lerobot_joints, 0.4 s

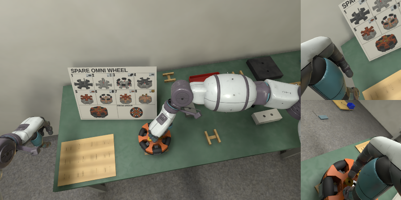R joints 126 37 -93 103 119 -59 -51, 651 30 888, 0 4 -100, -31 95 4, 11, tips 21 36 153, 24 79 155, 9 55 88. L joints 150 73 -110 97 91 -56 12, 781 469 990, 0 0 -100, -97 24 0, 14, tips 21 -34 153, 23 -82 155, 8 -54 93. Torso joints 316. Base. Camera 397 148 1687, 48 -16 -86, -36 -93 -3
{"right_j1.pos": 125.6, "right_j2.pos": 36.8, "right_j3.pos": -93.3, "right_j4.pos": 102.9, "right_j5.pos": 119.3, "right_j6.pos": -59.4, "right_j7.pos": -51.1, "right_grip.pos": 9, "right_thumb_x.pos": 20.6, "right_thumb_y.pos": 36.0, "right_thumb_z.pos": 153.1, "right_index_x.pos": 23.6, "right_index_y.pos": 79.2, "right_index_z.pos": 155.0, "right_middle_x.pos": 9.0, "right_middle_y.pos": 54.7, "right_middle_z.pos": 87.9, "left_j1.pos": 149.6, "left_j2.pos": 73.0, "left_j3.pos": -110.2, "left_j4.pos": 97.3, "left_j5.pos": 90.9, "left_j6.pos": -56.4, "left_j7.pos": 11.5, "left_grip.pos": 11, "left_thumb_x.pos": 21.4, "left_thumb_y.pos": -34.1, "left_thumb_z.pos": 152.9, "left_index_x.pos": 22.9, "left_index_y.pos": -81.8, "left_index_z.pos": 154.5, "left_middle_x.pos": 8.3, "left_middle_y.pos": -54.3, "left_middle_z.pos": 92.9, "t1.pos": 315.7, "forward.pos": 0.0, "left.pos": 0.0, "turn_left.pos": 0.0}

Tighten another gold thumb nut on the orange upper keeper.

{"right_j1.pos": 125.6, "right_j2.pos": 36.8, "right_j3.pos": -93.3, "right_j4.pos": 102.9, "right_j5.pos": 119.3, "right_j6.pos": -59.4, "right_j7.pos": -51.1, "right_grip.pos": 0, "right_thumb_x.pos": 4.1, "right_thumb_y.pos": 44.2, "right_thumb_z.pos": 153.0, "right_index_x.pos": 40.3, "right_index_y.pos": 71.3, "right_index_z.pos": 154.8, "right_middle_x.pos": 9.0, "right_middle_y.pos": 54.7, "right_middle_z.pos": 87.2, "left_j1.pos": 149.6, "left_j2.pos": 73.0, "left_j3.pos": -110.2, "left_j4.pos": 97.3, "left_j5.pos": 90.9, "left_j6.pos": -56.4, "left_j7.pos": 11.5, "left_grip.pos": 12, "left_thumb_x.pos": 21.2, "left_thumb_y.pos": -33.9, "left_thumb_z.pos": 152.9, "left_index_x.pos": 22.6, "left_index_y.pos": -81.7, "left_index_z.pos": 154.5, "left_middle_x.pos": 8.2, "left_middle_y.pos": -54.4, "left_middle_z.pos": 93.1, "t1.pos": 315.7, "forward.pos": 0.0, "left.pos": 0.0, "turn_left.pos": 0.0}
